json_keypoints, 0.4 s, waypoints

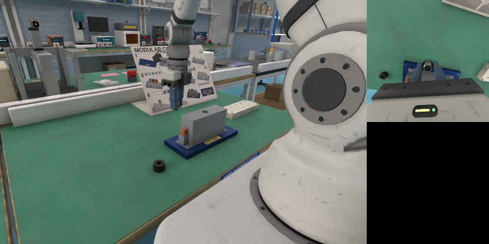R 535 -150 105, 1 0 -100, 31 -95 0, 28. Base. Camera 26 275 346, 67 -61 -42, -66 -75 4
{"arm": {"points": [533.8, -149.5, 225.5, 527.1, -126.5, 105.4, 542.0, -172.6, 105.5]}, "base": [0.0, 0.0, 0.000]}

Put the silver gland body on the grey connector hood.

{"arm": {"points": [515.9, -156.8, 271.5, 510.7, -148.3, 151.6, 522.4, -164.5, 151.5]}, "base": [-0.1, 0.0, 0.000]}
